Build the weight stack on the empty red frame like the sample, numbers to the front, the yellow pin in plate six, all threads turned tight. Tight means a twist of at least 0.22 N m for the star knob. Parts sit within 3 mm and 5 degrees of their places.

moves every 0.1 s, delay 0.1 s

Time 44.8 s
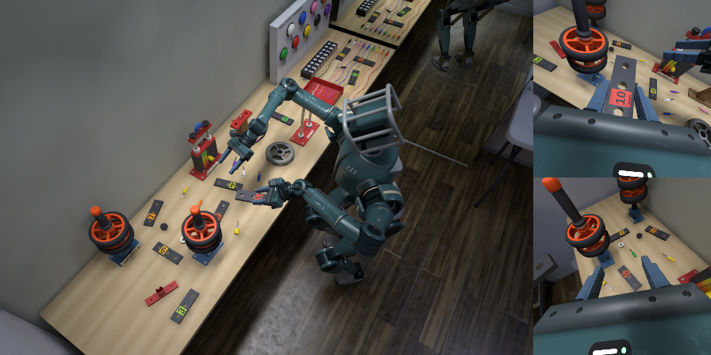C554 R452813480438556445434501575066e521787577 L486805443418554519522499598044e579765376

R488547489499486501500e491526496
R488550488500485500500
R488550488499485500500
R488549488499485501500
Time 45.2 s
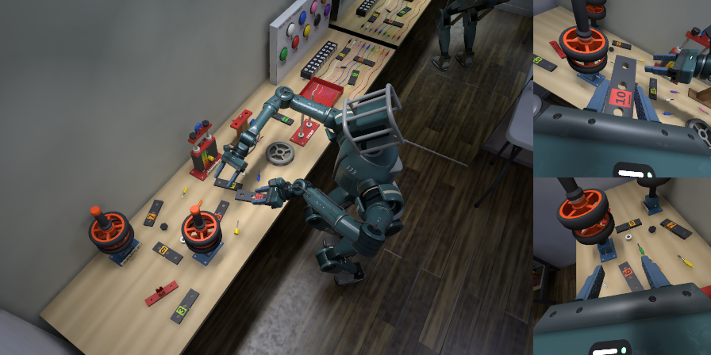C554 R448831476449556434421501562066e517796575 L486805443418554519522499598044e579765376

R488548489499485501500
R490542490499487501500
R492535493500491501500
R494524495500494501500
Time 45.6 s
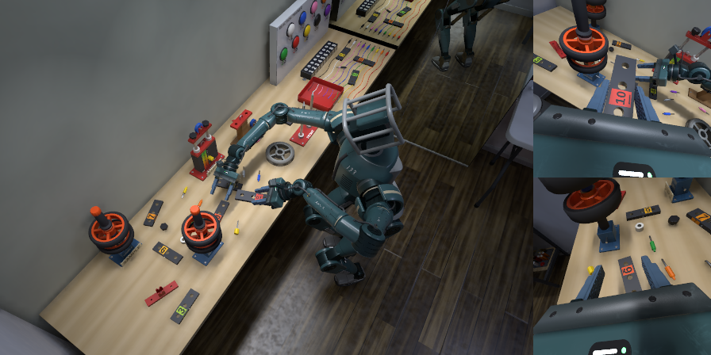C554 R443852471464555424410502544066e514815568 L486805443418555519522499598044e579765376

R496515496500496501500
R498507498
hold
hold
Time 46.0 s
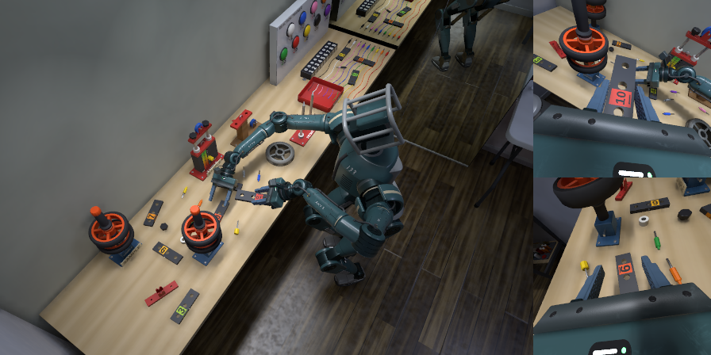C554 R441860469469554422408501538066e514822563 L486805443418555519522499598044e579765376

hold
hold
hold
R500499501
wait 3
R500508500500499500500
